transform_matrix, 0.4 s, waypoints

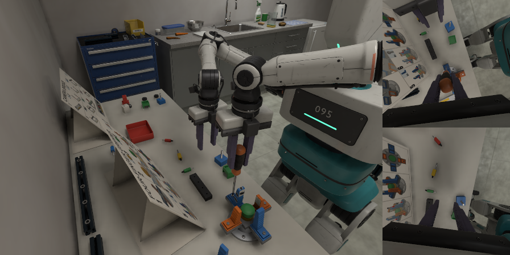R 371 -253 122, 1 -1 -100, -100 4 -1, 46. L 403 -51 212, 0 0 -100, -97 25 0, 30. Base. Camera 726 263 636, -40 -71 -57, -86 50 -2
right matrix: -0.037 -0.999 0.006 0.371 -0.999 0.036 -0.013 -0.253 0.013 -0.007 -1.000 0.122; gripper: 0.046
left matrix: -0.249 -0.968 -0.001 0.403 -0.968 0.249 -0.002 -0.051 0.002 0.001 -1.000 0.212; gripper: 0.030
base: 0.000 0.000 0.000

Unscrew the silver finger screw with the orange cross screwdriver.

right matrix: -0.037 -0.999 0.006 0.371 -0.999 0.037 -0.013 -0.252 0.013 -0.007 -1.000 0.122
left matrix: -0.785 -0.619 -0.001 0.403 -0.619 0.785 0.000 -0.051 0.001 0.001 -1.000 0.219; gripper: 0.000
